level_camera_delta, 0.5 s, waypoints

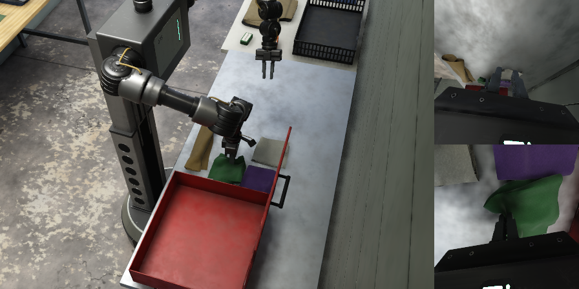R 26 1525 1176, -3 99 -14, -21 -14 -97, 4. L 194 1375 1536, -3 86 -51, 96 -12 -26, 22. Base. Camera 1545, -2 77 64, 100 3 0

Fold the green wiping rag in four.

R492435489504500499501 L500500500 B500500500
